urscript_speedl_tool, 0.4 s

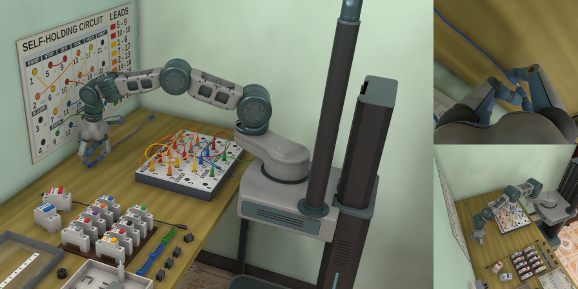R -387 873 1506, -7 99 13, -39 9 -92, 0, tips 0 28 121, 20 0 158, 0 45 157, -20 0 157. Base. Camera 870, 3 47 88, 100 -6 0

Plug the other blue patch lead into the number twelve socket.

speedl(in_tool([0.004, 0.004, 0.031, 0.01, -0.01, 0.00]), a=5)
rq_move(255)
set_thumb([0.000, 0.000, 0.000])
set_index([0.000, 0.000, 0.000])
set_middle([0.000, 0.000, 0.000])
set_ring([0.000, 0.000, 0.000])
set_base([0.000, 0.000, 0.000])
